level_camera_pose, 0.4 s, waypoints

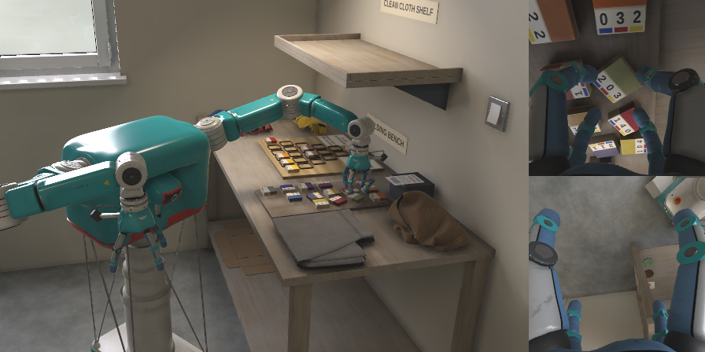R -286 667 1133, 1 100 1, 64 -1 77, 126, tips 0 -73 123, 72 0 123, 0 72 123, -72 0 123. L 328 762 1764, 1 100 0, 80 -1 -60, 55, tips 0 34 123, 34 0 123, 0 -34 123, -34 0 123. Base. Camera 1623, 0 38 93, 100 -1 0
R429667533501600501564499577126t500500500i500500500m500500500r500500500 L582690691501600500580499440055t500500500i500500500m500500500r500500500 B500500500

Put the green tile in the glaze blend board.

L582697691501600500580499440050t500496500i496500500m500505500r505500500
